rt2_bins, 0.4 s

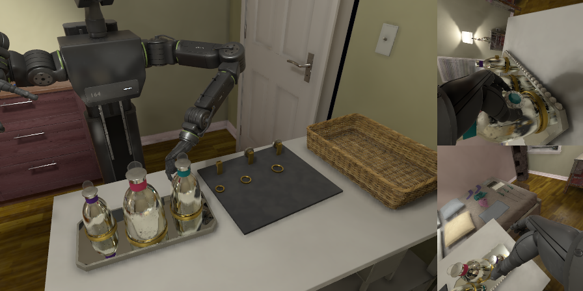R 443 -267 376, 55 57 -61, 44 -82 -37, 81, tips 13 -10 103, 18 89 104, 3 90 105, -11 90 102, -24 88 86. L 528 86 91, 58 -9 -81, 16 99 1, 24, tips 13 -13 104, 12 -63 105, 5 -38 53, -9 -35 47, -18 -35 43. Base. Camera 1203 -150 673, -73 41 -55, 49 87 0

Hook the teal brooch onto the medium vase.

0 128 128 128 128 128 128 0 128 128 128 128 128 128 128 128 128 128 128 128 128 128 128 128 128 127 128 128 128 226 126 130 129 128 126 129 128 128 128 128 128 128 128 128 128 128 128 128
